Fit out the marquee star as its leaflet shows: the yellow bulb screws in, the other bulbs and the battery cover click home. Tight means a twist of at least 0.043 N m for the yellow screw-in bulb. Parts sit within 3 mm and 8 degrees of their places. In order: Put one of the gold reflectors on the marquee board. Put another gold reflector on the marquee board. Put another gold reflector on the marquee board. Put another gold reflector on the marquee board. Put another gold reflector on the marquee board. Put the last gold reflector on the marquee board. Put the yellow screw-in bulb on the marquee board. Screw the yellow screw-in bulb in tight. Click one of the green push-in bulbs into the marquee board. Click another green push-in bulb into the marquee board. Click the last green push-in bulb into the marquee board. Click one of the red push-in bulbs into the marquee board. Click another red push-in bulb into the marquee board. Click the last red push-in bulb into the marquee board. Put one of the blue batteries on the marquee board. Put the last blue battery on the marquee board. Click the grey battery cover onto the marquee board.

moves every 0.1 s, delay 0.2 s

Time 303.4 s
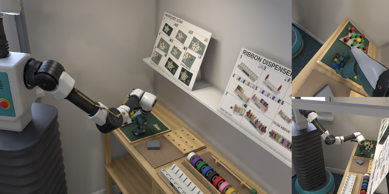C529 R493772650512597479451524584009t516534625i524559625m507558626r490542556l478542551e460707572

R492505514498500498500
R496503505499500498500
hold
hold
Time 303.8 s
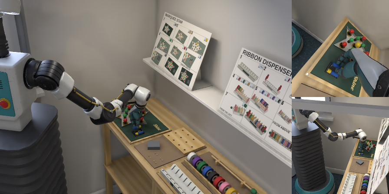C529 R489774660515595473452530582009t516534625i524559625m507558626r490542556l478542551e451709589

hold
Rm499493497r500501500
hold
hold
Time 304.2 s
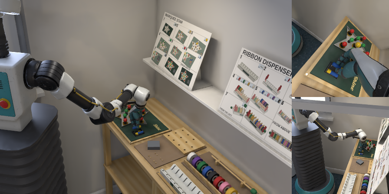C529 R489774660516595473452531582009t516534625i524559625m507558626r490542556l478542551e450709590

R499499498
hold
hold
hold
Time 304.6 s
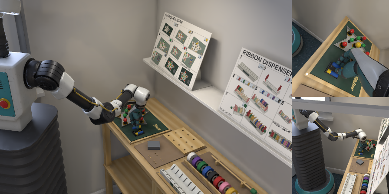C529 R489774660516595473452531582009t516534625i524559625m506557625r490543556l478542551e450709589

R499499498500499500500
R499501497500498500500
R499503497
R499505498500499500500
R499505499
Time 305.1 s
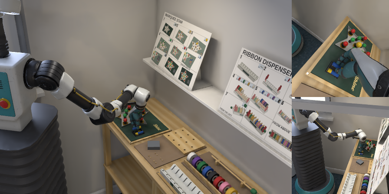C529 R489775659516595474451531582009t516534625i524559625m506557625r490543556l478542551e450710589

R499505499
R499504500
R499503499t499507498i499497500m500495498
Rt500502499i500499500m500498499
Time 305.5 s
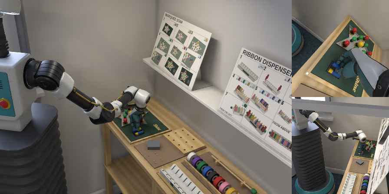C529 R489777659516595474451531581009t516534625i524559625m506557625r490543556l478542551e450709590

R499499499t500499500i500501500m500501500
Rt500497500i500503500m500503500
Rt500497500i500504500m500504500
hold
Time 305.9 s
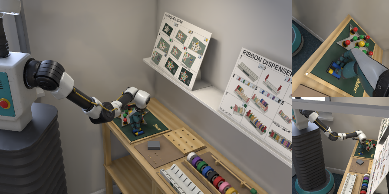C529 R489778659516595474451531581012t516532625i524560625m506558626r490543556l478542551e449709591

Ri500500499
Rt500497500i500499500
Ri500499500
hold
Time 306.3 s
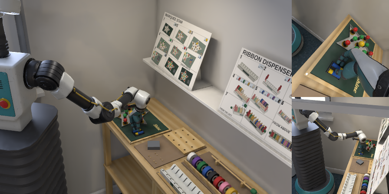C529 R489778659516595474451531581016t516531625i524562625m506562625r490543556l478542551e449709591

hold
R499494499t500497501
R499490499
R499485499m500501500r500499501l500499501
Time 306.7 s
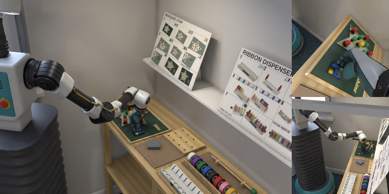C529 R489778659516595474451531581017t516530624i524562625m506562626r490543556l478542551e449709591

R499482498t500496499i500506500m500506500r500500503
R504479493502503501500t500486499i500518500m500518500r500498506l501498505
R511478485504507502500t500479499i500523500m500522500r500499504l501499504
R523485468507514504500i500519500m500519500r500497504
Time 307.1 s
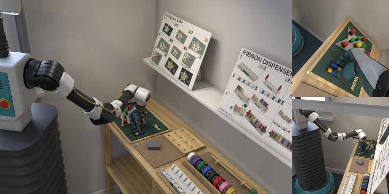C529 R489773659516595474451531581024t516526625i524565625m506565626r490542558l478541552e450709589

R533492453511519505500r500498503l500500502
R539497444513523505500r500499503
R538497444514523504500l500500502
R533499452512520503500r500500502
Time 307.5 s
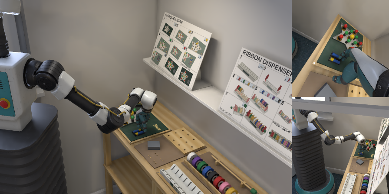C529 R499769645507598482467519593065t515507624i524587625m506587626r490539563l478540556e462706570

R526501461510517502500r500501502l500500502
R516506476507512501500
R508510487505508500500
R502508496503504500500l501500501
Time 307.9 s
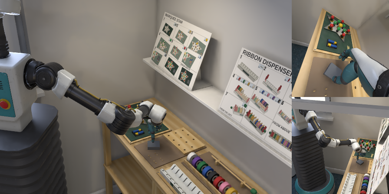C529 R511769628500600497492503600067t515506624i524587625m506587626r490540566l478539558e475688546

R499503500501502500500
hold
hold
R499498500
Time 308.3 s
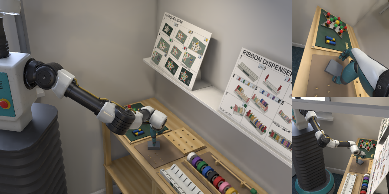C529 R513772626500600500498500600067t515506624i524587625m506587626r490541566l479539559e475687543

R499501500
R499506500
R498510500
R499512500
R499512500
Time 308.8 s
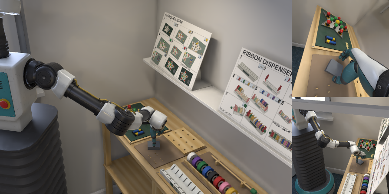C529 R513773626500600500498500600067t515506624i524587625m506587626r490541566l479539559e474689544

R499511500
R498507500
R498503500
hold
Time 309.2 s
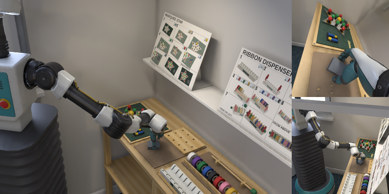C529 R513779626500600500498500600067t515506624i524587625m506587626r490541566l479539559e471694546

hold
Rt500513500i500488500m500488500
hold
Rt499512500i500488500m500488500
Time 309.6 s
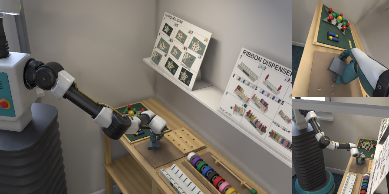C529 R513780626500600500498500600066t515506624i524587625m506587626r490541566l479539559e470695546

Rt500499500i500499500m500499500
Rt501511499i499496499m500496498r500500498l500500499
Rt502523496i499491498m499491497r500500497l500500497
Rt502531493i498487497m499487496
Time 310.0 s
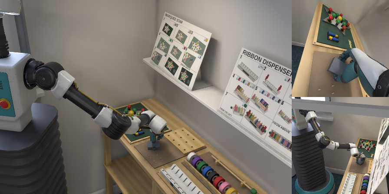C529 R513780626500600500498500600051t515512625i524578626m507578626r490541566l479539559e470695546

Rt502529494i499486498r500500497
Rt502530493i499484497m500485496r500500497l501501498
Rt502529493l501501498
Rr500500497l501501498
Rl500500498
